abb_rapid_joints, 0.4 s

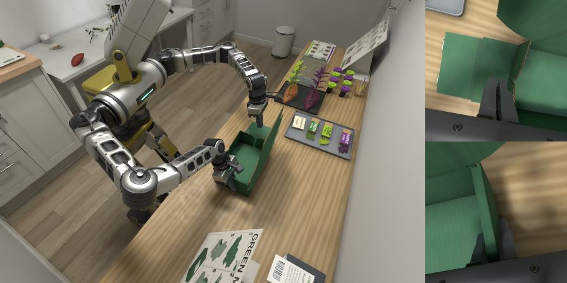R joints 91 26 -106 101 -121 71 -92, 512 -82 797, 46 -4 -89, -8 -100 0, 9. L joints 90 46 -86 97 80 -83 46, 520 207 886, 26 -3 -96, -10 -100 0, 3. Torso joints 309. Base. Camera 600 -515 1552, -26 61 -75, 92 40 1
T_ROB_R: MoveAbsJ [90.8,26.1,-106.4,100.6,-120.8,71.1,-91.8], vmax, fine, tool0;
T_ROB_R: g_MoveTo 8.9;
T_ROB_L: MoveAbsJ [90.5,46.1,-86.3,97.0,80.1,-83.3,45.6], vmax, fine, tool0;
T_ROB_L: g_MoveTo 2.9;
Set_torso [308.8];
Set_base [0.0,0.0,0.0];

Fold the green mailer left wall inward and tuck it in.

T_ROB_R: MoveAbsJ [89.2,25.7,-107.7,99.8,-123.4,69.9,-90.3], vmax, fine, tool0;
T_ROB_R: g_MoveTo 0.0;
T_ROB_L: MoveAbsJ [88.2,47.6,-86.1,77.4,86.4,-88.5,24.4], vmax, fine, tool0;
T_ROB_L: g_MoveTo 0.0;
Set_torso [312.7];
Set_base [0.0,-0.1,0.0];
